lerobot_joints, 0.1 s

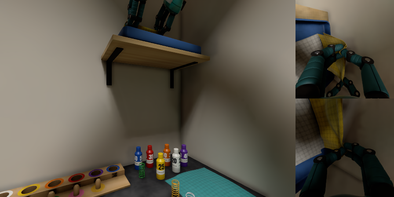R joints 131 34 -49 33 77 -72 2, 750 -52 565, 71 38 -59, 52 27 81, 0, tips 0 -5 142, 12 5 144, -12 6 144. L joints 149 26 -96 40 -102 90 67, 684 66 563, 72 38 -59, 52 28 81, 0, tips 0 -2 140, 12 -11 145, -12 -9 145. Torso joints 431. Base. Head 0 0. Camera 193 0 279, 100 0 0, 0 -100 0
{"right_j1.pos": 131.4, "right_j2.pos": 34.3, "right_j3.pos": -49.4, "right_j4.pos": 32.9, "right_j5.pos": 77.1, "right_j6.pos": -72.1, "right_j7.pos": 1.6, "right_grip.pos": 0, "right_thumb_x.pos": 0.0, "right_thumb_y.pos": -5.0, "right_thumb_z.pos": 142.2, "right_index_x.pos": 11.5, "right_index_y.pos": 5.1, "right_index_z.pos": 144.1, "right_middle_x.pos": -11.5, "right_middle_y.pos": 5.6, "right_middle_z.pos": 144.5, "left_j1.pos": 149.1, "left_j2.pos": 25.5, "left_j3.pos": -95.5, "left_j4.pos": 39.6, "left_j5.pos": -102.0, "left_j6.pos": 89.7, "left_j7.pos": 66.7, "left_grip.pos": 0, "left_thumb_x.pos": 0.0, "left_thumb_y.pos": -1.6, "left_thumb_z.pos": 139.5, "left_index_x.pos": 11.5, "left_index_y.pos": -11.5, "left_index_z.pos": 144.7, "left_middle_x.pos": -11.5, "left_middle_y.pos": -9.4, "left_middle_z.pos": 144.5, "t1.pos": 430.9, "forward.pos": 0.0, "left.pos": 0.0, "turn_left.pos": 0.0, "pan.pos": -0.1, "tilt.pos": 0.0}

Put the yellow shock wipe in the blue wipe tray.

{"right_j1.pos": 130.5, "right_j2.pos": 34.8, "right_j3.pos": -49.6, "right_j4.pos": 34.8, "right_j5.pos": 76.9, "right_j6.pos": -72.6, "right_j7.pos": 2.6, "right_grip.pos": 0, "right_thumb_x.pos": 0.0, "right_thumb_y.pos": 17.6, "right_thumb_z.pos": 127.3, "right_index_x.pos": 11.5, "right_index_y.pos": -12.9, "right_index_z.pos": 133.8, "right_middle_x.pos": -11.5, "right_middle_y.pos": -13.2, "right_middle_z.pos": 134.1, "left_j1.pos": 148.8, "left_j2.pos": 26.2, "left_j3.pos": -95.5, "left_j4.pos": 41.3, "left_j5.pos": -101.8, "left_j6.pos": 90.0, "left_j7.pos": 67.6, "left_grip.pos": 0, "left_thumb_x.pos": 0.0, "left_thumb_y.pos": -19.0, "left_thumb_z.pos": 127.6, "left_index_x.pos": 11.5, "left_index_y.pos": 8.1, "left_index_z.pos": 135.4, "left_middle_x.pos": -11.5, "left_middle_y.pos": 9.1, "left_middle_z.pos": 135.2, "t1.pos": 430.9, "forward.pos": 0.0, "left.pos": 0.0, "turn_left.pos": 0.0, "pan.pos": -0.1, "tilt.pos": 0.1}
